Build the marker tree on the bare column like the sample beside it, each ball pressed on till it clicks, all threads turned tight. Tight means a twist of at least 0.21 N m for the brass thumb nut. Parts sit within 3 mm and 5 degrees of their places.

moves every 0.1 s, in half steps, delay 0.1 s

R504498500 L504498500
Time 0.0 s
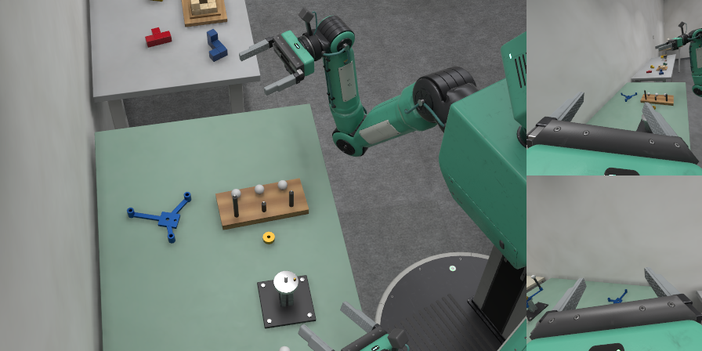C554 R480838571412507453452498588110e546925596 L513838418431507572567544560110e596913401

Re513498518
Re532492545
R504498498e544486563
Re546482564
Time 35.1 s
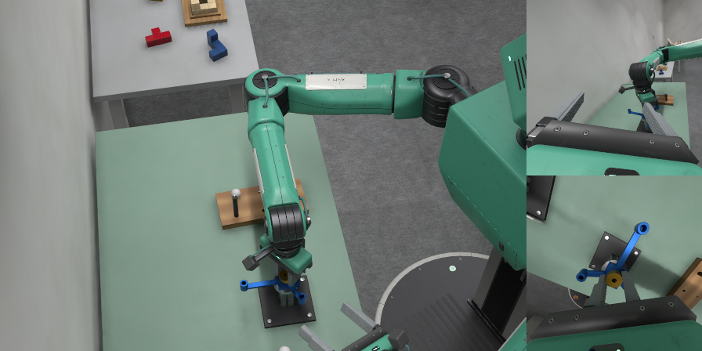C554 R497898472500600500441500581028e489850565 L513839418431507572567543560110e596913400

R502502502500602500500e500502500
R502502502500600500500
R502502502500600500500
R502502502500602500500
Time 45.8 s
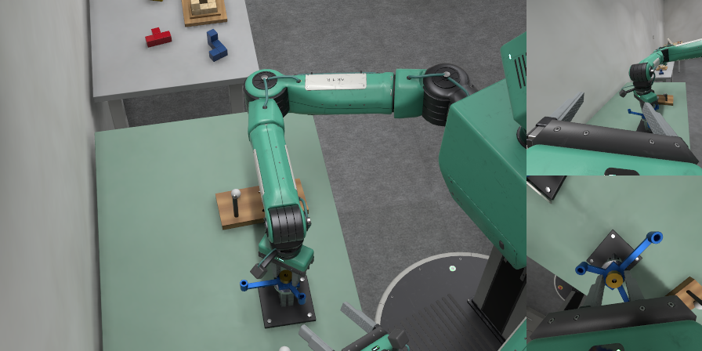C554 R497899472500600500404500528037e489850565 L513839418431507572567543560110e596913401

R502498502500392500500
R502498502498390500500e500494498
R502498500500390500500
R502498500500392500500
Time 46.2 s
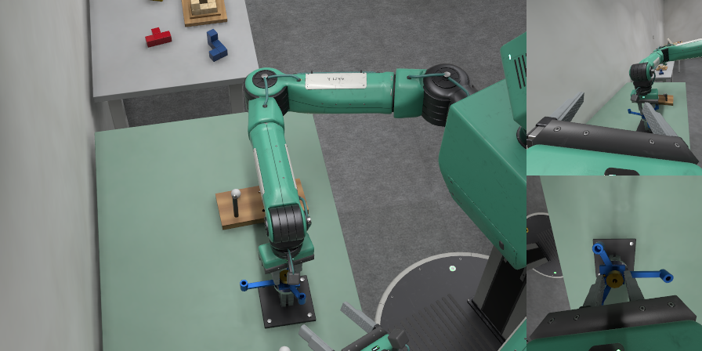C554 R497899472500600500414500448037e489849565 L513838418431507572567543560110e596913401

R502498500500392500500
R500498502500392500500
R500498502500392500500
R502498500500392500500
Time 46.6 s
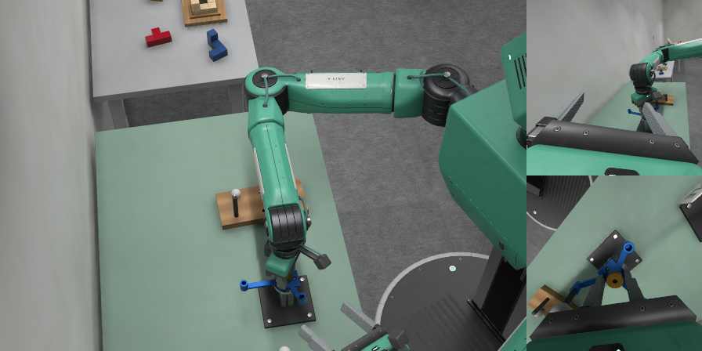C554 R497899472500600500470500405037e489849565 L513838418431507572567543560110e596913401

R502498500500392500500
R502498500500392500500e500494496
R502498500500392500500 Le498502498
R502498500500392500500
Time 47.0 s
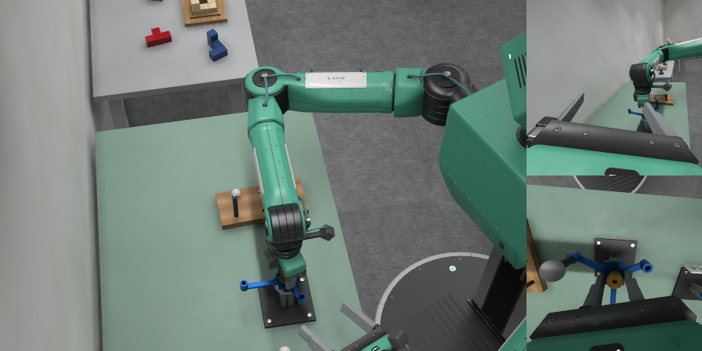C554 R497899472500600499558500418037e489848565 L513838418431507572567544560110e596913401

R502498500500392500500e500498496
R502496500500392500500
R504500502500408502500
R502500502500450500500
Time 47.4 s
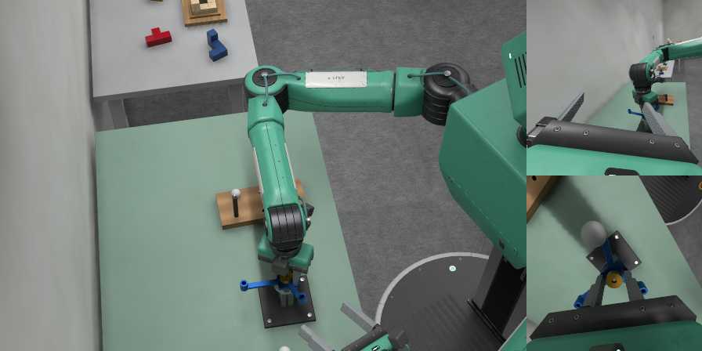C554 R497899472500600500597500476037e489848565 L513838418431507572567544560110e597912401

hold
hold
R502498500500500502463
hold
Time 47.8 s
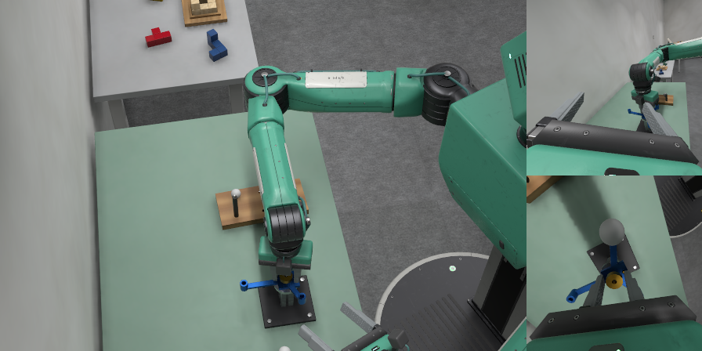C554 R497899472500600500599500488035e489848565 L513838418431507572567543560110e597912401

hold
hold
R502498500500504500500
R502498500500538500500
R502498500500580500500
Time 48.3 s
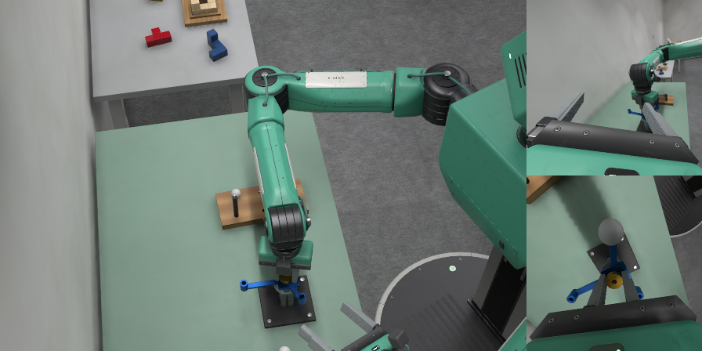C554 R497899472500600500597500477028e489848565 L513838418431507572567543560110e597912401

R502498500500602500500e500502496
R502498500500608500500
R502498500500608500500
R502498502500608500500e500502496
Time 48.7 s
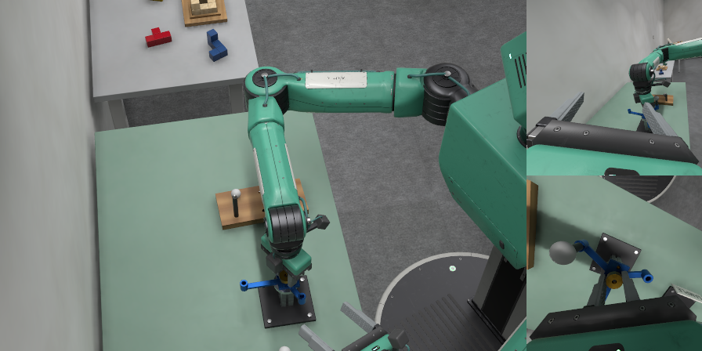C554 R497899472500600500560500420028e489848565 L513838418431507572567543560110e597912401

R502498502500610500500
R500498502500608500500
R500498502500608502500
R500498502500608502500e500500496
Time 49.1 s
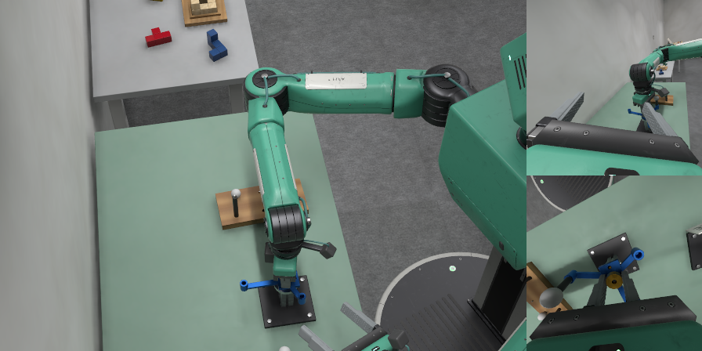C554 R497899472500600500483500402028e489849565 L513838417431507572567543560110e596913400

R500498502500608500500
R502498504500610500500
R502498504500610500500
R502498504500608500500e500498496
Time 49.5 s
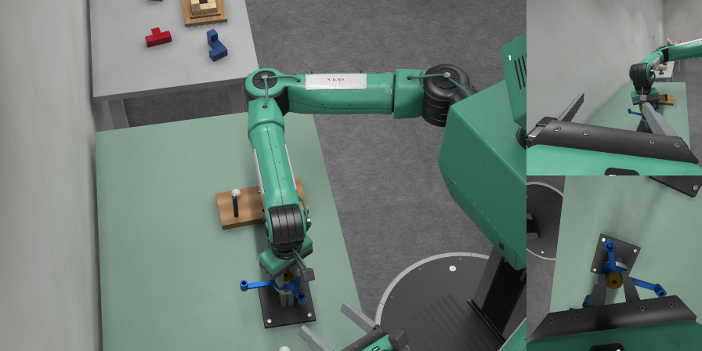C554 R497899471500600499411500455028e489850565 L513839417431507572567543560110e596913400

R502498504500608500500
R502498504500608500500
R502498504500610500500
R504498504500610500500
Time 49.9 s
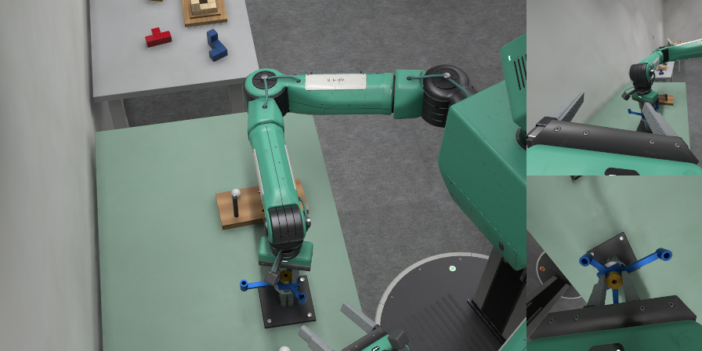C554 R497899471500600499406500535028e489850565 L513839417431507572567543560110e596913400

R504498504500608500500
R504498504500608500500e500500498
R504498504500608500500
R504498504500608500500
